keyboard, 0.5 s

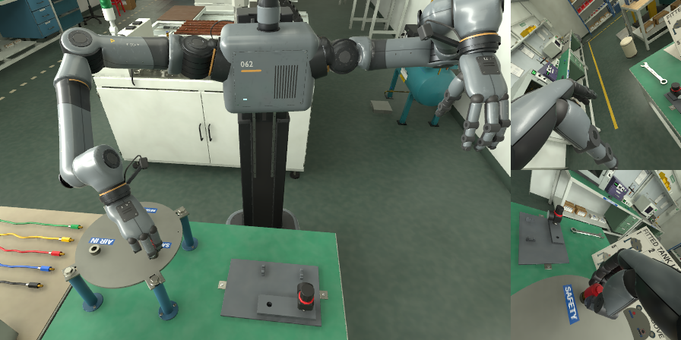R -256 603 428, 1 100 1, 64 0 -77, 18, tips 17 28 123, 25 63 125, 6 63 124, -14 43 56. L 399 331 512, 0 100 0, -5 0 100, 96, tips 17 13 122, 29 -106 123, 6 -107 125, -18 -107 121. Base. Camera 802, -1 65 76, 100 1 0

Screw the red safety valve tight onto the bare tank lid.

R> q22 z7 thumb -2 -19 4 index 1 14 3 middle 0 11 3 L> d1 B 0 0 -0.1
